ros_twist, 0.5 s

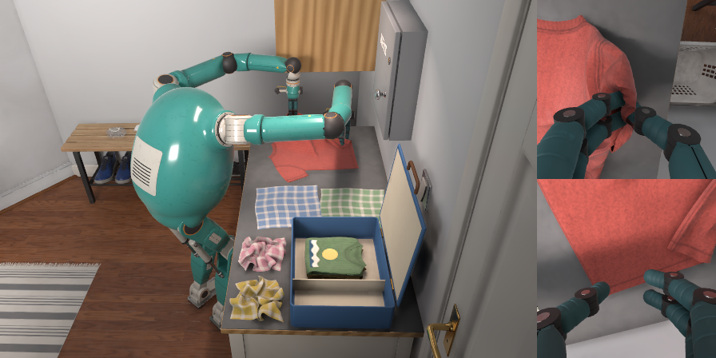R 544 -340 110, 4 -4 -100, 88 48 2, 34, tips 0 -26 145, 12 26 147, -12 25 147. L 544 -45 124, 0 1 -100, 74 67 1, 0, tips 0 6 146, 12 -6 148, -12 -5 147. Base. Camera -849 -1404 1187, 54 60 -59, 72 -69 -4

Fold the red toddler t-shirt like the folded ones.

right_twist: {linear: {x: 0.078, y: 0.075, z: -0.059}, angular: {x: 0.06, y: -0.02, z: -0.65}}
right_gripper: {position: 0.022}
right_thumb: {thumb_x: 0.000, thumb_y: 0.001, thumb_z: 0.000}
right_index: {index_x: 0.000, index_y: -0.001, index_z: 0.000}
right_middle: {middle_x: 0.000, middle_y: -0.001, middle_z: 0.000}
left_twist: {linear: {x: 0.000, y: 0.000, z: 0.000}, angular: {x: 0.00, y: 0.00, z: 0.00}}
left_gripper: {position: 0.000}
left_thumb: {thumb_x: 0.000, thumb_y: 0.000, thumb_z: 0.000}
left_index: {index_x: 0.000, index_y: 0.000, index_z: 0.000}
left_middle: {middle_x: 0.000, middle_y: 0.000, middle_z: 0.000}
cmd_vel: {linear: {x: 0.000, y: 0.000}, angular: {z: 0.000}}
